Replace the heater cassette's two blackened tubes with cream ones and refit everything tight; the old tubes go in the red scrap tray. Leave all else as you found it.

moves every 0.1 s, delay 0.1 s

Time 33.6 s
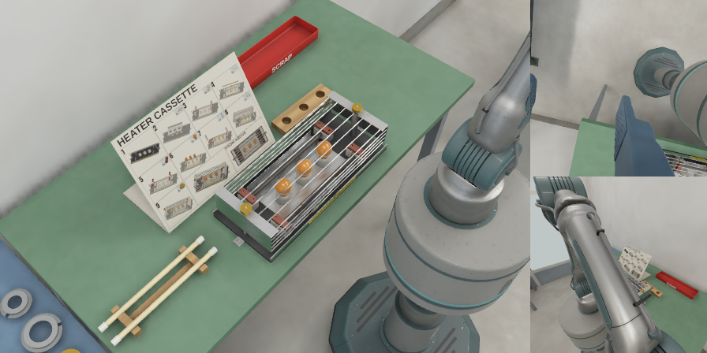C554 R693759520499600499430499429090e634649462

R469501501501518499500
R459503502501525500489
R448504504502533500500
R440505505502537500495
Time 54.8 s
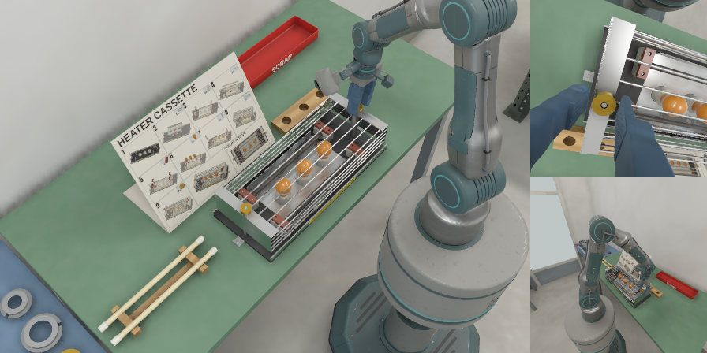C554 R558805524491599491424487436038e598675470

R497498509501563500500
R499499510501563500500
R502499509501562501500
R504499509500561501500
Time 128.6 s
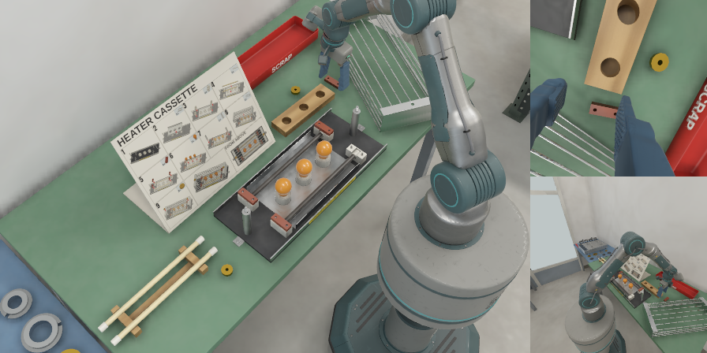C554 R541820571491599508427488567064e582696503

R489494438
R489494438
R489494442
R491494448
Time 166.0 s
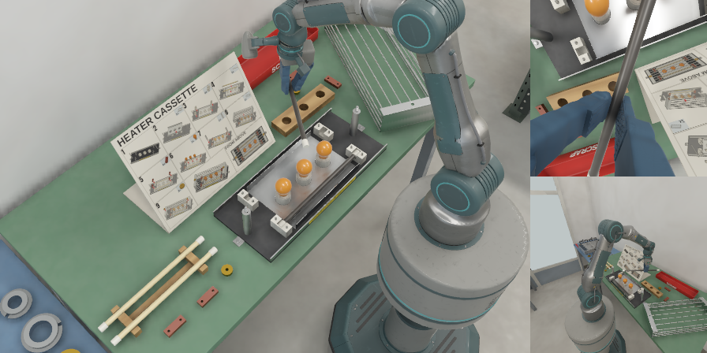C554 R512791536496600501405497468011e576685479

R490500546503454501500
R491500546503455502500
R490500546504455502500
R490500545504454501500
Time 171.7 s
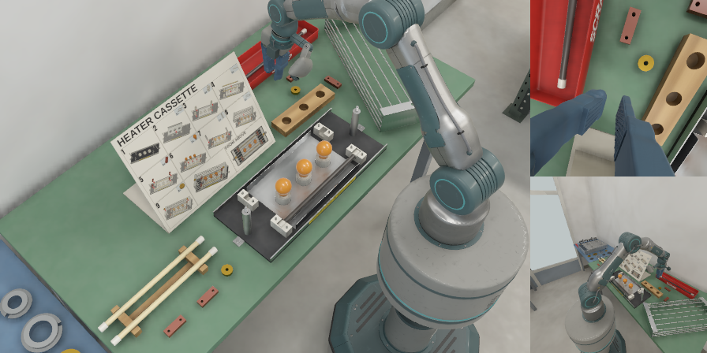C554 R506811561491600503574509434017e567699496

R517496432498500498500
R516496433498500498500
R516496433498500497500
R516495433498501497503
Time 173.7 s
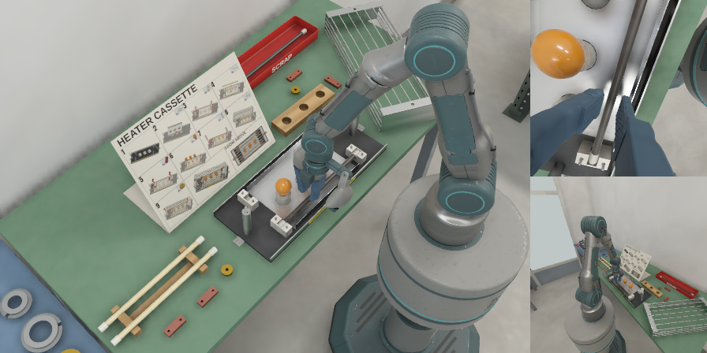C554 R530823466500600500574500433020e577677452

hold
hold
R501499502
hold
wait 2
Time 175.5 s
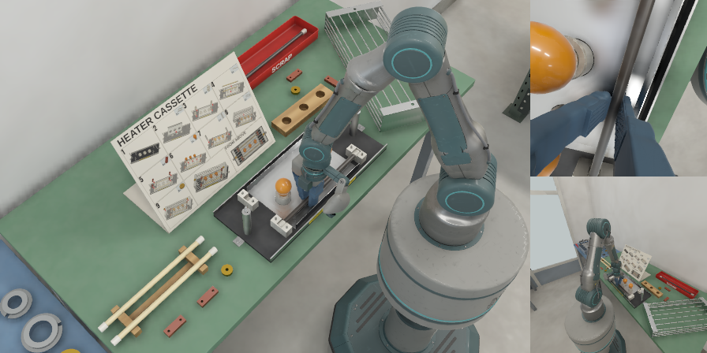C554 R529831467500600500573500432012e569681455

hold
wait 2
R501490500
R501479500
R502466500
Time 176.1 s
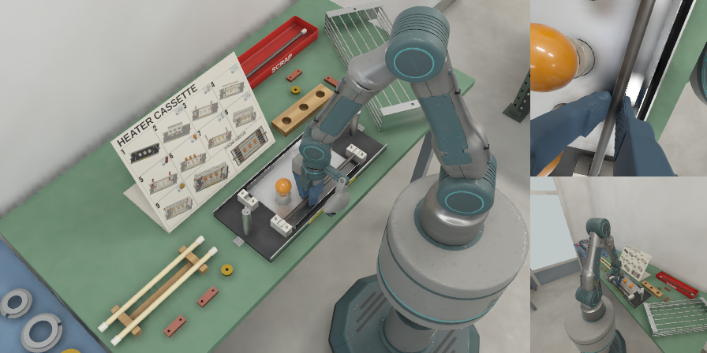C554 R529829467500600500573500432012e570681455

R502457500
R501445500
R501437500
R501433500
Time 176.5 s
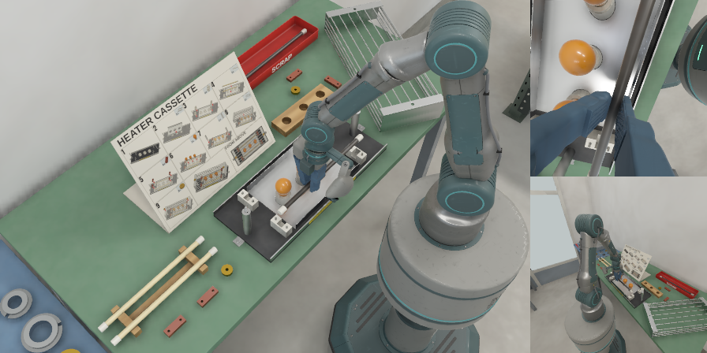C554 R529811467500600500573500432012e586674451

R501433500
R501433501
R500435505
R496448522500500500500
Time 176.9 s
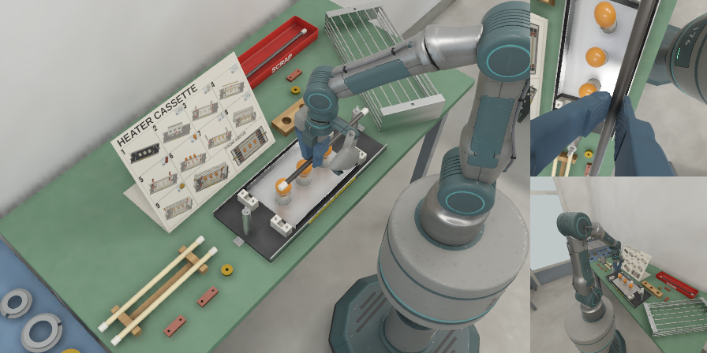C554 R529781468499600500573501432012e609670444

R491464541500500501500
R487482557501500501500
R486493564502499501500
R486499567502499502500
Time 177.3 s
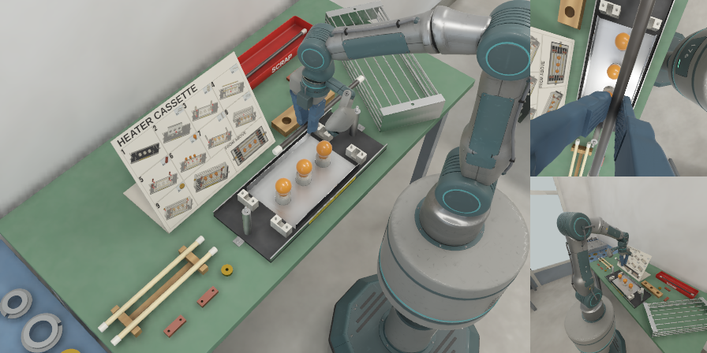C554 R525771484498600499574501432012e607670445

R487500567502500502500
R487500566502500502500
R486500566503500502500
R486500566503500503500
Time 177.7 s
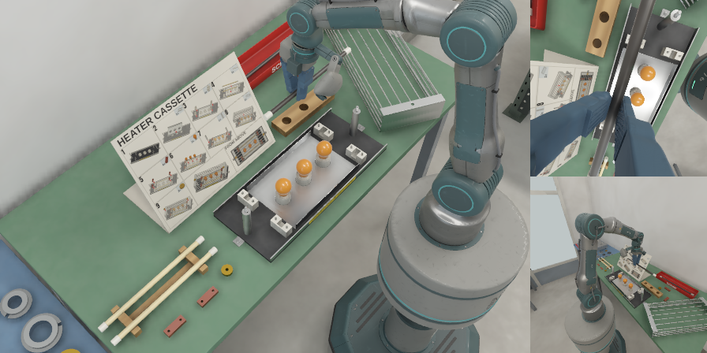C554 R519771511496600500574503433012e595673456

R486500566
R486500566502500502500
R486500567502500502500
R486500567502500503500
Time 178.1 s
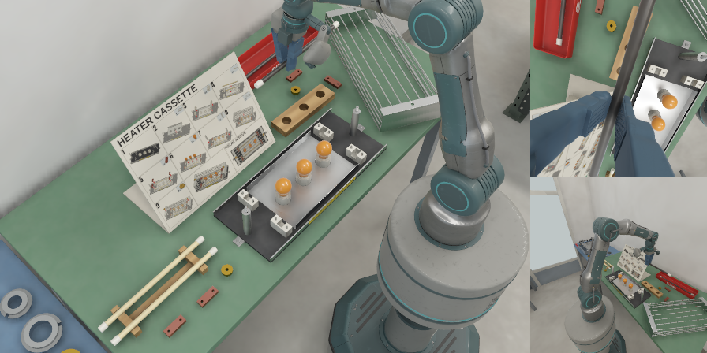C554 R513771537493600501574506433012e584678470

R486499566502500503500
R486500566502500503500
R486500566
R486501566502500502500
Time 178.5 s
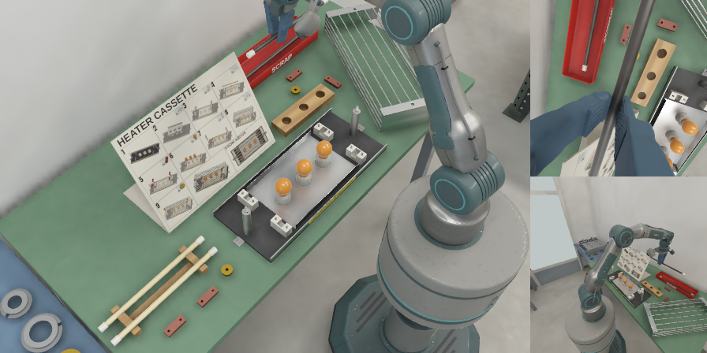C554 R507771564489599502574509433012e575689488

R486501564502500502500
R488505555502500503500
R489508545
R491512538502500502500
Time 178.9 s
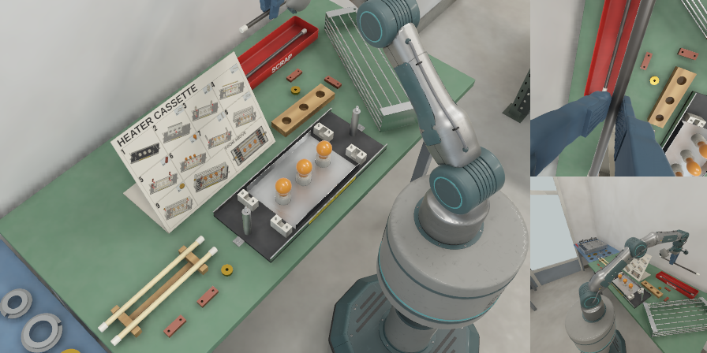C554 R502772588487599503574512434012e567709507

R494530526
R497552514
R499564504
R500565500
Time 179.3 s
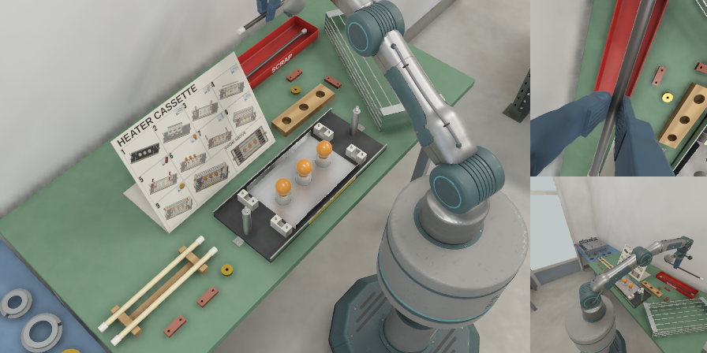C554 R499786598486599504574513434012e563724517

R500562498
R500556498501500500500
R500542498
R501528498
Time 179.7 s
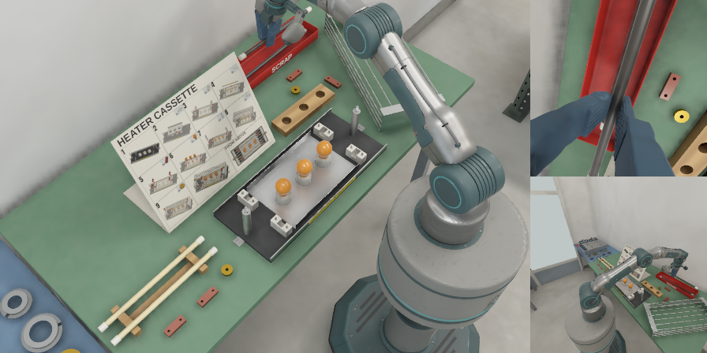C554 R499813598486599504574514434012e562728518

R501513498
hold
hold
hold
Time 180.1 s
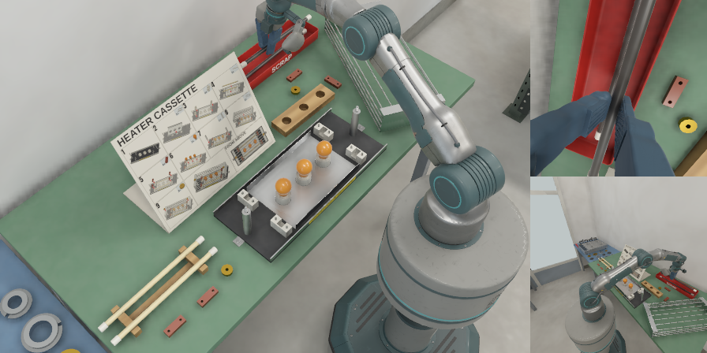C554 R499816598486599505574514434012e561729519

hold
R500498498
hold
R500498497
hold
R500498498
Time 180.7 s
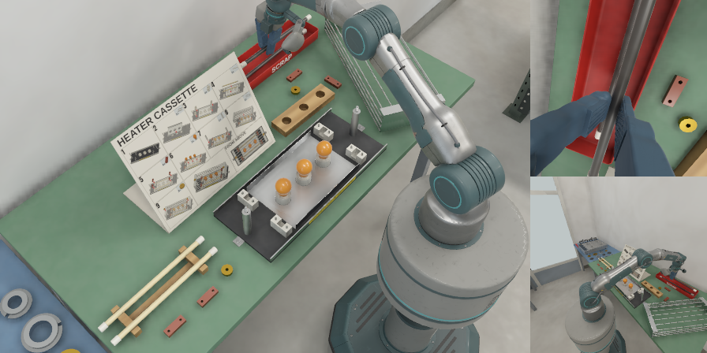C554 R499816598486599505574514434012e561729519

hold
R500499499
R501506498
R501515498
R501522498
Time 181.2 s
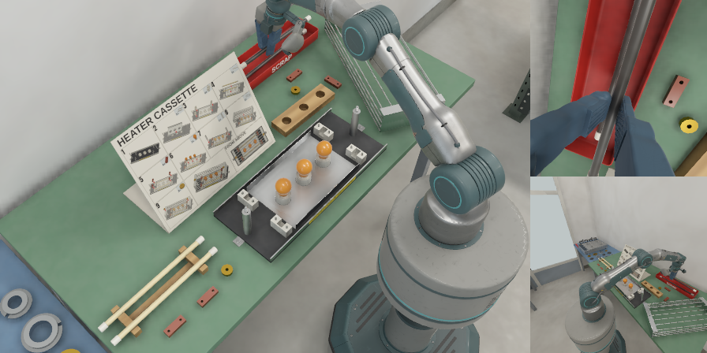C554 R499818598486599505574514434012e561729519

R500524499
R500521498
R500514498
R501506498
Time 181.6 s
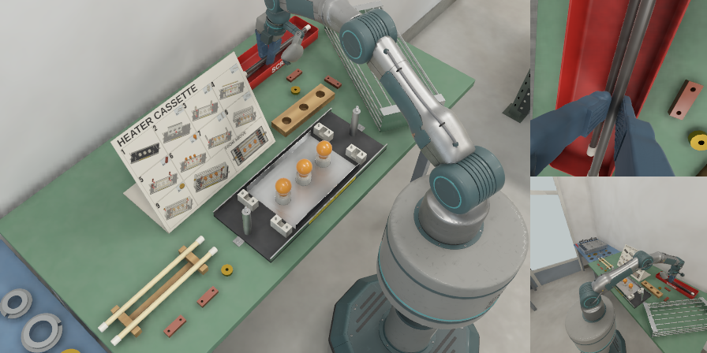C554 R499828598486599504574514434012e560733520

hold
hold
R500498499
hold
hold
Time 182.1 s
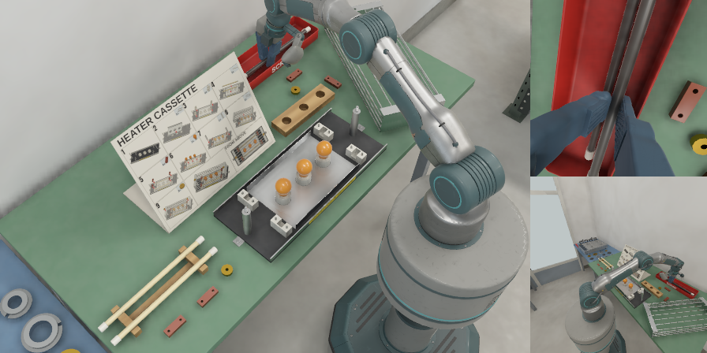C554 R499829598486599505574514434012e560733520

R500501498
R501504498500500500510
R501503499500500500506
R501500499
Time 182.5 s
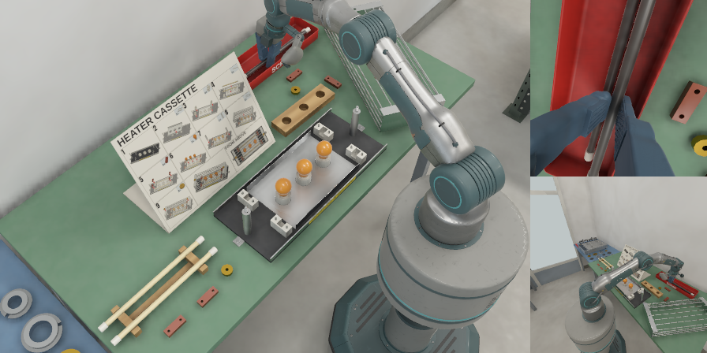C554 R499830597486599504574514434012e560734520

hold
R500498498
hold
hold
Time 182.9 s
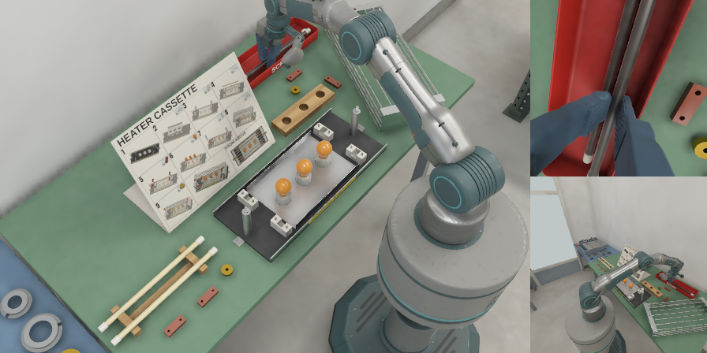C554 R499830598486599504574514434015e560734520

hold
hold
R501496499
R501492499
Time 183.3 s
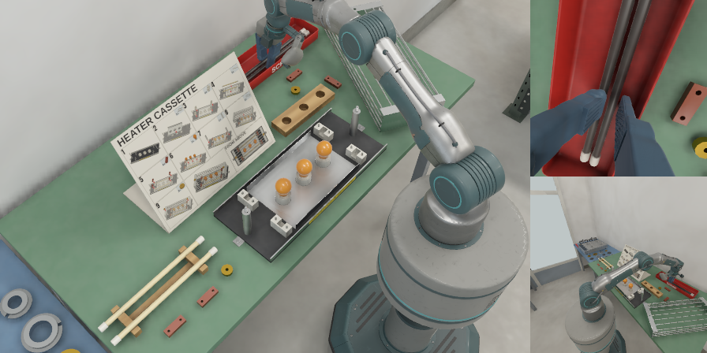C554 R499830598486599504574514434018e560734520

R500485499
R500478498
R501470498
R503465496
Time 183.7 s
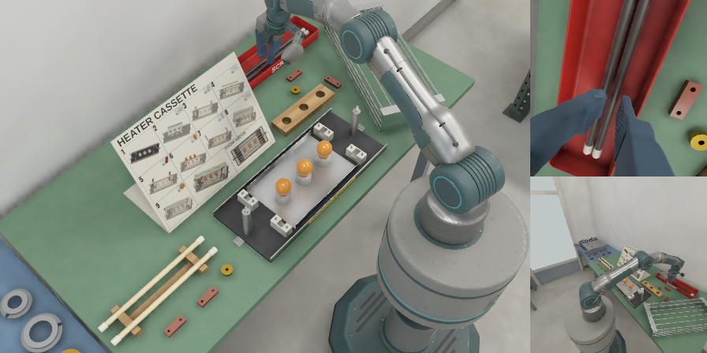C554 R499825598486599504574514434018e560732520

R514464486
R527468474500500499500
R540478463499500498500
R546491456499500497500
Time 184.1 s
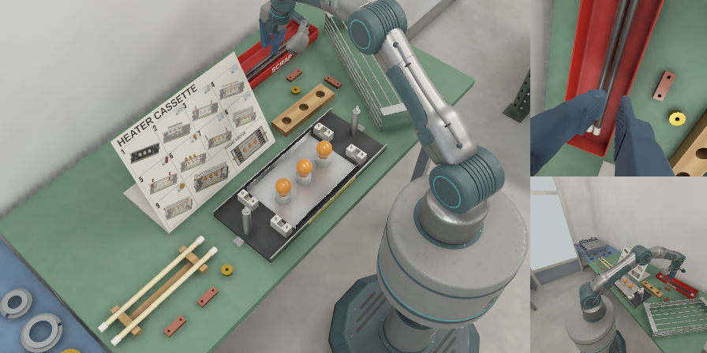C554 R506811591486599505574514434018e568713512

R549499453499500497500
R549500452499500497500
R546499450498500497500
R540499446498500497500
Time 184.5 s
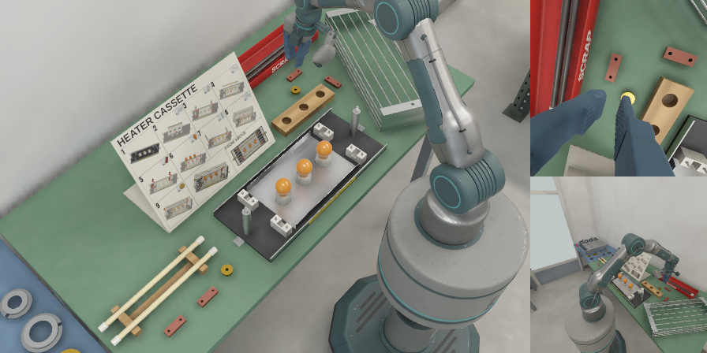C554 R526810573489599504574511434018e578695499

R526499439498500497500
R511499434498500497500
R493500434
R479500437499500498500
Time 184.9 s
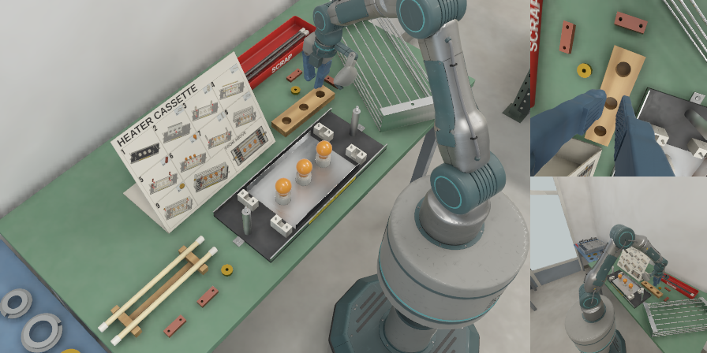C554 R535810552491600503574508434018e583686488

R468500439499500498500
R464499441
R462499442
R462499442498500500500
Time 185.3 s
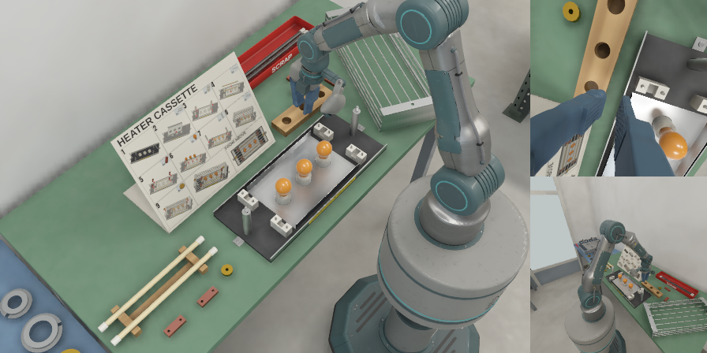C554 R524810528494600503574506433018e579682476

R462499442
R462499443499500500503
R461499443499500500503
R461499442499500500503
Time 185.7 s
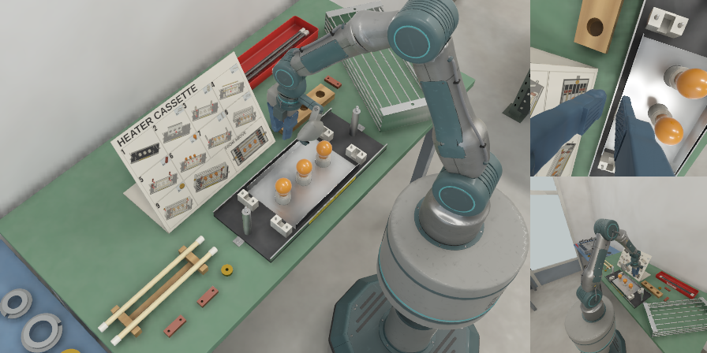C554 R510810505495600503574505433018e573682467

R462499442498500500500
R462499442
R462499443498500500500
R462499443
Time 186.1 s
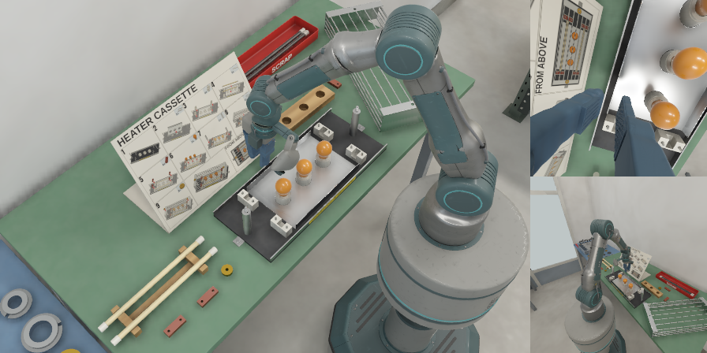C554 R492810479496600502574504433021e563684456

R462499443499500500500
R462499442499500500500
R462499442
R463500443499500500500
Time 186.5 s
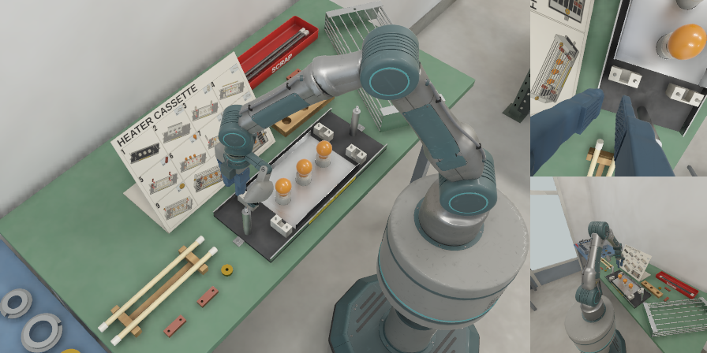C554 R477810456498600502574503433021e554689447

R463499443
R463499442498500500500
R463499442
R463499443499500500500
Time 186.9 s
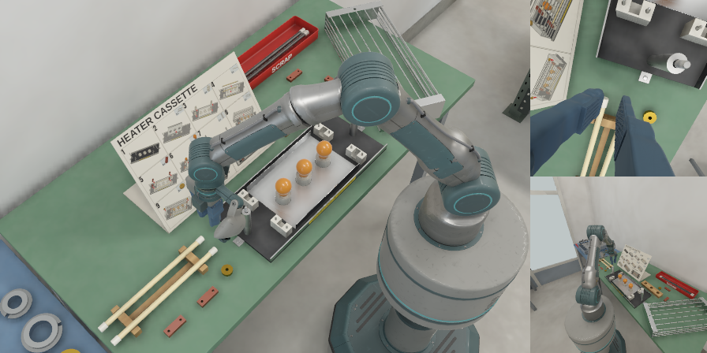C554 R464810436498600502574502432021e546695439

R463499443499500500500
R463499443
R463499444499500500500
R464500444
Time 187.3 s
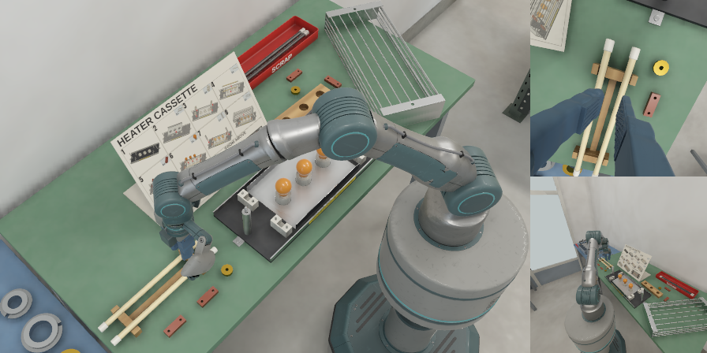C554 R449810413500600501574501432021e535708428

R467502448
R472504455
R482509471499501500500
R492514486
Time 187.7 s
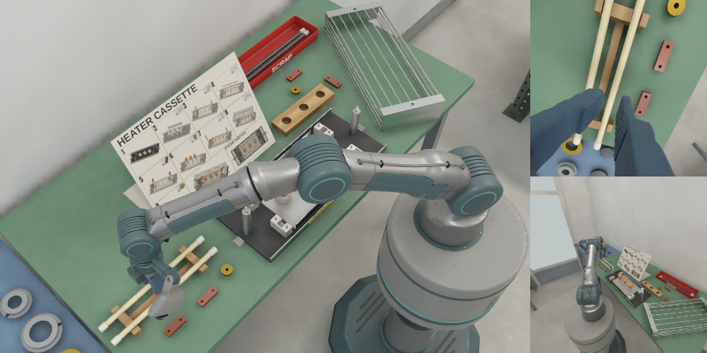C554 R435811392500600501574501432021e525728417

R498511496499500501500
R501503499
hold
hold
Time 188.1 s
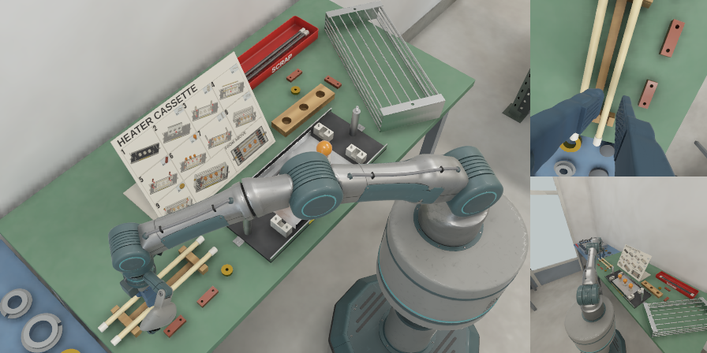C554 R432815389500600500573500432021e523735415

hold
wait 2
R503498502
hold
hold
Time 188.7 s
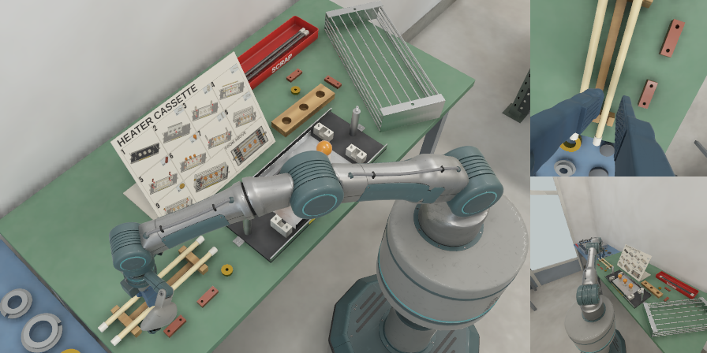C554 R432815389500600500573500432021e523734416

hold
R502506501
R502514503
R502523504
